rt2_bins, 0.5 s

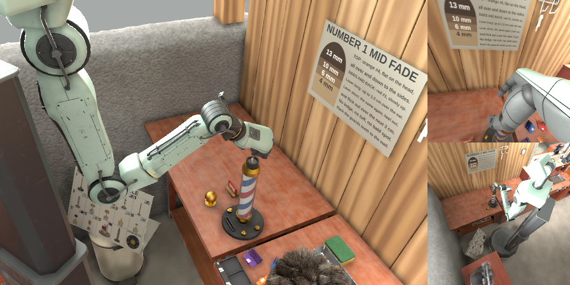R 500 -278 1109, 42 20 -88, 44 -90 1, 33, tips 19 20 149, 20 92 150, 8 52 89, -13 48 80. Base. Camera -323 -575 1836, 68 37 -64, 51 -86 5

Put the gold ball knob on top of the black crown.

0 138 133 136 128 128 128 182 128 128 128 128 128 128 128 128 128 128 128 128 128 128 128
